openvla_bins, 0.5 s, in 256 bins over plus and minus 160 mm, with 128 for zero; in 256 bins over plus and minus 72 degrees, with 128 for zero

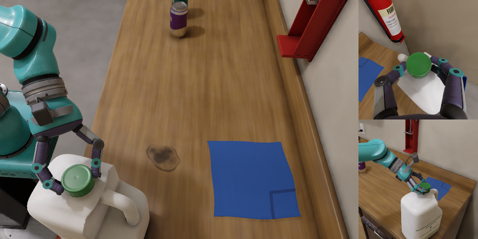R -158 90 423, 33 94 6, -90 33 -28, 42, tips 0 -27 122, 10 29 123, -10 29 123. Camera 1596, 4 -57 -82

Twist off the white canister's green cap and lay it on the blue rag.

127 128 128 130 105 95 65 128 128 128 128 128 128 128 128 128
